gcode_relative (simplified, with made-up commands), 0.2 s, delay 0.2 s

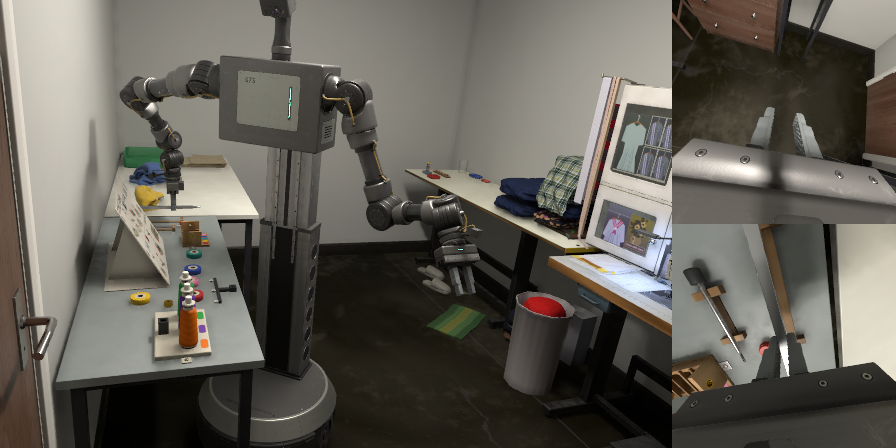R -154 -561 71, -1 2 -100, -82 -57 0, 11. L 329 700 186, 49 41 -77, 64 -77 0, 28. Base. Camera 1633 733 750, -91 -28 -31, -33 94 9

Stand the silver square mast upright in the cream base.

T1 G91 G1 X-1.2 Y0.7 Z0.0 A0.0 B0.0 C0.0 S6.3
T2 G91 G1 X1.3 Y-1.0 Z0.0
M100 (base) 0.0 0.0 -4.8
